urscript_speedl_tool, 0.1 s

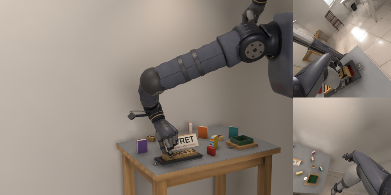R 435 38 1528, 0 100 0, -15 0 99, 96, tips 15 -12 123, 21 106 124, 4 106 125, -13 107 122, -28 104 102. L 69 503 1351, 16 99 2, -44 5 90, 21, tips 15 -22 124, 16 -71 125, 6 -45 63, -10 -43 56, -22 -41 51. Camera 1340, -1 20 98, 100 3 0

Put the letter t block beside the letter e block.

speedl(in_tool([0.000, 0.000, 0.000, 0.00, 0.00, 0.00]), a=5) # right
rq_move(0) # right
set_thumb([0.000, 0.000, 0.000]) # right
set_index([0.000, 0.000, 0.000]) # right
set_middle([0.000, 0.000, 0.000]) # right
set_ring([0.000, 0.000, 0.000]) # right
set_little([0.000, 0.000, 0.000]) # right
speedl(in_tool([-0.001, -0.002, 0.025, -0.09, 0.05, 0.04]), a=5) # left
rq_move(239) # left
set_thumb([0.000, 0.000, 0.000]) # left
set_index([0.000, 0.000, 0.000]) # left
set_middle([0.000, 0.000, 0.000]) # left
set_ring([0.000, 0.000, 0.000]) # left
set_little([0.000, 0.000, 0.000]) # left
